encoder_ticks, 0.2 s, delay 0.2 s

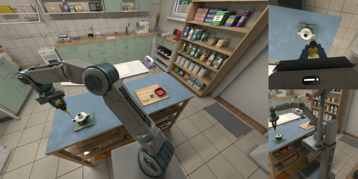R joints -32 39 31 69 -19 76 43, 453 458 252, 1 1 -100, -31 95 1, 31. Torso joints 552. Base. Head -18 44. Camera 1 125 708, 68 -22 -70, -30 -95 0
1685,2489,2398,2835,1827,2915,2541,31,552,0,0,2048,1847,2550

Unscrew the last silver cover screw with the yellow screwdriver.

1754,2526,2531,2833,1742,2935,1949,21,552,0,0,2048,1848,2550
